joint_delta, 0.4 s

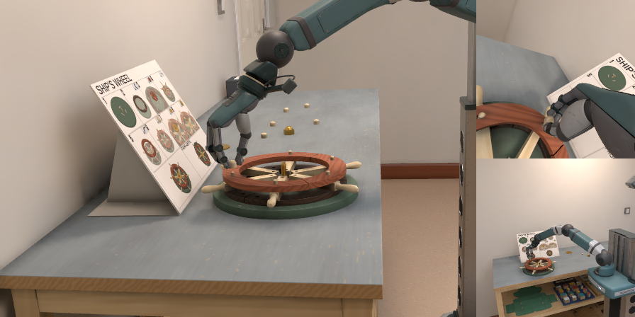R joints 59 57 59 28 0, 460 -640 92, 0 0 -100, 51 -86 0, 10, tips 16 33 124, 24 59 126, 6 56 125. Torso joints 597. Base. Camera 1670 -349 417, -94 -22 -25, -20 98 -7

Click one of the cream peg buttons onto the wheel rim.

R501500504496499490t501507498i499495498m500498499 B500500500
